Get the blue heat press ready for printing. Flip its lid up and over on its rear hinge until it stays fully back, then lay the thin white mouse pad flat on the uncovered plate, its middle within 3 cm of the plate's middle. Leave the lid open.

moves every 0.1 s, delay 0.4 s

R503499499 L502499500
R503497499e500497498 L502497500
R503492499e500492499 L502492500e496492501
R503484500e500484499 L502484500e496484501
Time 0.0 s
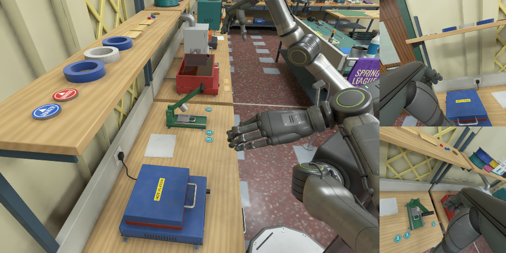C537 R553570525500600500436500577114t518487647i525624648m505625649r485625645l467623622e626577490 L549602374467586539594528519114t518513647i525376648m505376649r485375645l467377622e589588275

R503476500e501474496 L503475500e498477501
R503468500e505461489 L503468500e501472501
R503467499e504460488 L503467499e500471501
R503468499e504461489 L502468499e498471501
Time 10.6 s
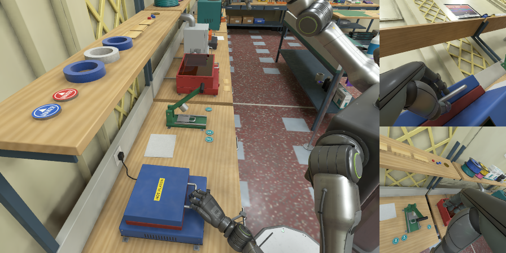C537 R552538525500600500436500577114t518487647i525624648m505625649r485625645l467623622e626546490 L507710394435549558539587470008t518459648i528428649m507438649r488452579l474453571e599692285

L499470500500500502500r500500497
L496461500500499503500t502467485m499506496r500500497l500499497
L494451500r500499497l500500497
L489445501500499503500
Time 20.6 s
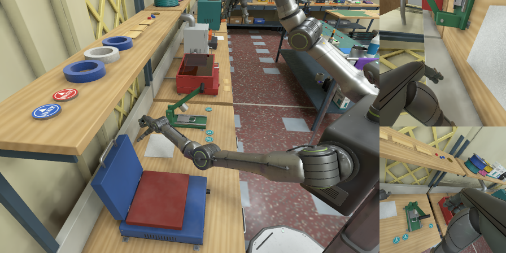C537 R552553525500600500436500577114t518487647i525624648m505625649r485625645l467623622e625562492 L425710509426567504501506400114t518513647i528376648m508375649r488452579l474453571e523670420

R503524500e501522497 L503522499e500519504
R504523499e501522497 L503522499e500518504
R504521499e502517494 L503520499e499518504
R503516499e505508489 L502514499e499516504
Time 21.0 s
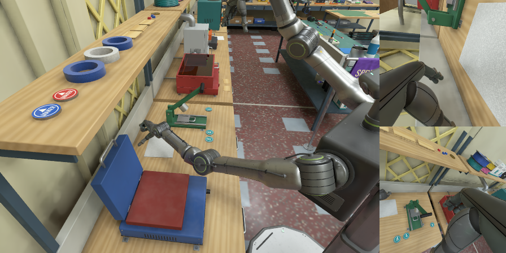C537 R552562525500600500436500577114t518487647i525624648m505625649r485625645l467623622e625571492 L425719509426567504501506400114t518513647i528376648m508375649r488452579l474453571e523679420

Re504502490
hold
hold
hold
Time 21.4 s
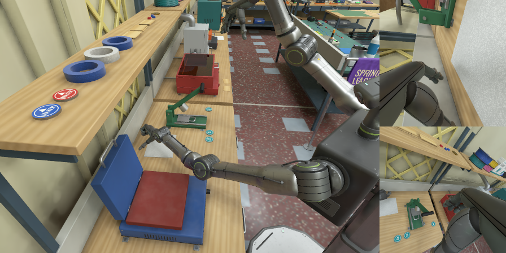C537 R552570525500600500436500577114t518487647i525624648m505625649r485625645l467623622e625578492 L425727509426567504501506400114t518513647i528376648m508375649r488452579l474453571e523687420

hold
L503499499
hold
L503504500
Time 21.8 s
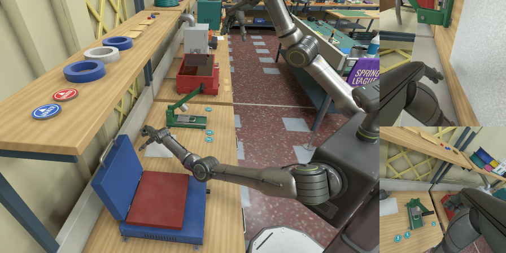C537 R552571525500600500436500577114t518487647i525624648m505625649r485625645l467623622e626579490 L425728508426567504501506400114t518513647i528376648m508375649r488452579l474453571e522690420

L502511502500501500500
L502517503
L502520503
L503519501
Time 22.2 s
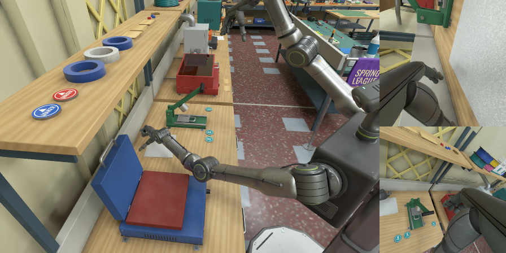C537 R552571525500600500436500577114t518487647i525624648m505625649r485625645l467623622e626579490 L425728508426567504501506400114t518513647i528376648m508375649r488452579l474453571e522690420

L504514500
L504508498
hold
Li500501501
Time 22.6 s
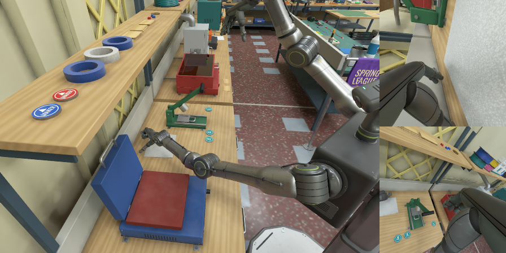C537 R552571525500600500436500577114t518487647i525624648m505625649r485625645l467623622e626579490 L425734510426567504500506400114t518513647i528376648m508375649r488452579l474453571e523688422

Lt502500500
Li501500500
Lt503499500i501500500
L505500497500500499500
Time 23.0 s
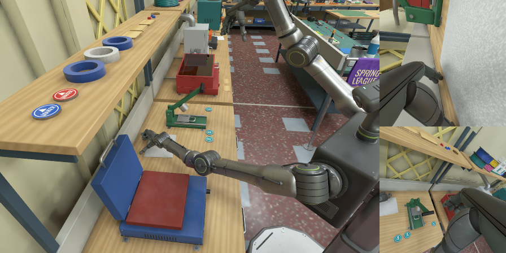C537 R553571525500600500436500577114t518487647i525624648m505625649r485625645l467623622e626579490 L425737510425567504500506400114t516513647i528376648m508375649r488452579l474453571e523685425

L509500496500500497500t504499501
L515500494499500495500i502500500
L523499491499500491500t505499501
L529499488499500488500
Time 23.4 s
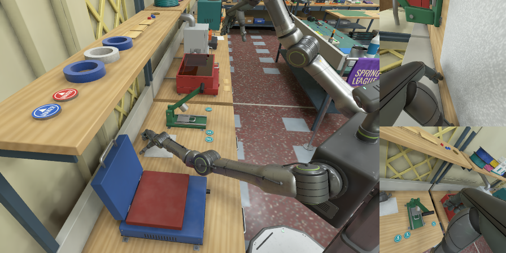C537 R552571525500600500436500577114t518487647i525624648m505625649r485625645l467623622e626579490 L425737510426567504500506400114t516514646i527376648m508375649r488452579l474453571e523685425

L532499485499500484500t505499500
L533499484499500482500
L534499483499500481500i501502500
L533499483498500481500t506500500i501503500
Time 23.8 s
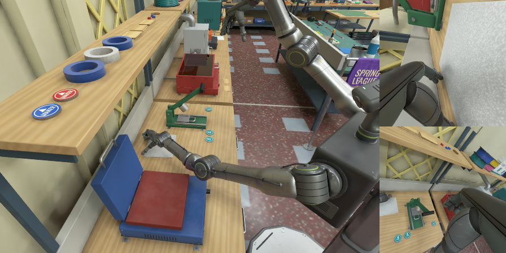C537 R552571525500600500436500577114t518487647i525624648m505625649r485625645l467623622e626579490 L428737510429570504500506400114t516513647i528375648m508375649r488452579l474453571e524690422

L531499484498500481500t506502500i500503501
L526499485499499483500t507505499i500507502
L519497488499499487500t506504499i500509503
R503500499 L512496492500500491500t505501499i500507502
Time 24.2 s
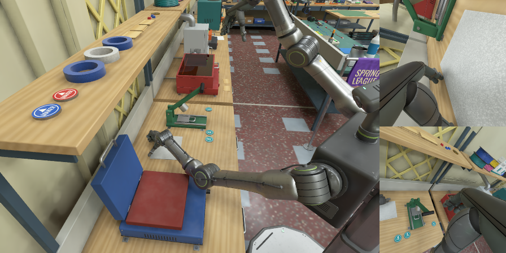C537 R552571525500600500436500577114t518487647i525624648m505625649r485625645l467623622e626579490 L440737505445583504501505400114t516509647i529377648m508375649r488452579l474453571e524697415

Lt503498500i500506502
L504498498500500498500t503497501i500502501
L503498499t502497501i500501500
R504500499 Lt501497501i500499499
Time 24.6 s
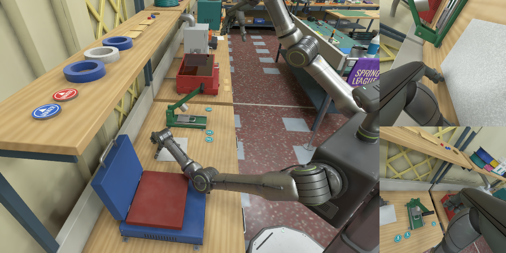C537 R552571525500600500436500577114t518487647i525624648m505625649r485625645l467623622e626579490 L448736501460592503502504400114t521513646i528383650m508375649r488452579l474453571e522699411

Li500495498
Lt498498500i500490497
Lt497498500i501487496
Lt496498500
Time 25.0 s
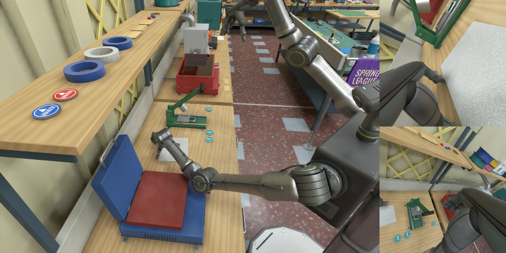C537 R552571525500600500436500577114t518487647i525624648m505625649r485625645l467623622e626579490 L449736500462593503502504400113t524512647i528386651m508375649r488452579l474453571e522699410

Lt496498500
Lt496498500
Lt498503500
Lt499505500
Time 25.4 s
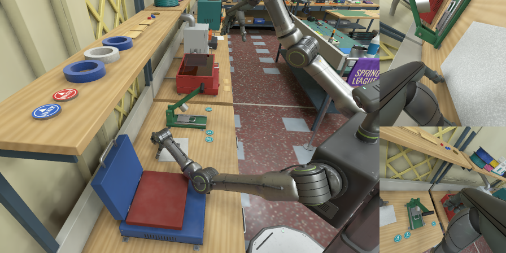C537 R552571525500600500436500577114t518487647i525624648m505625649r485625645l467623622e626579490 L449736500463593503502504400112t521509647i528383651m508375649r488452579l474453571e522699410

hold
hold
Lt501500500
R503499499
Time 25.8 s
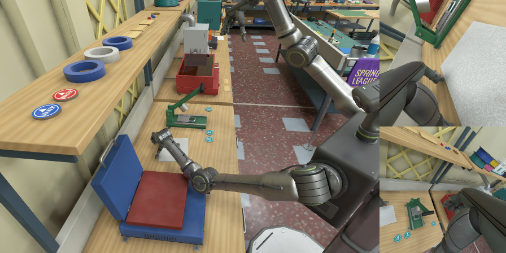C537 R552571525500600500436500577114t518487647i525624648m505625649r485625645l467623622e626579490 L449736500463593503502504400114t517510647i528381650m508375649r488452579l474453571e522699410

R503496499e501495497
R504493499e500491498 L502499499e501491504
R504489499e500488499 Le502488504
R504486499e500485499 Le503486505
R503482499e500481498 Le503482505
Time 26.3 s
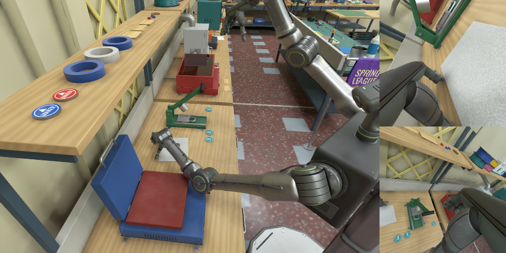C537 R552571525500600500436500577114t518487647i525624648m505625649r485625645l467623622e626579490 L449736500463593503502504400114t518513647i528381650m508375649r488452579l474453571e522699410

R503479499e500478498 L502499500e504480506
R503477499e500476498 Le504477506
R503476499e500475499 Le504475507
R503474499e500473499 Le504473507
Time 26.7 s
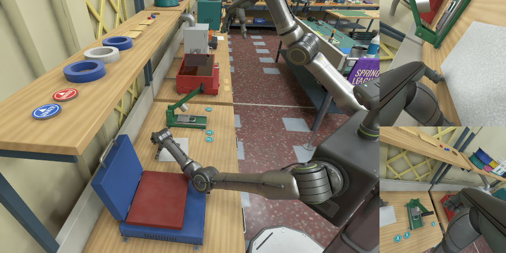C537 R552568525500600500436500577114t518487647i525624648m505625649r485625645l467623622e626576490 L449736500463593503502504400114t518513647i528381650m508375649r488452579l474453571e522697410

R503473499e500472499 Li500494498e504472508
R504473499e500472498 Le504471508
R504474499e500472498 Le503470509
R504475499e500473498 L502498499e503470510
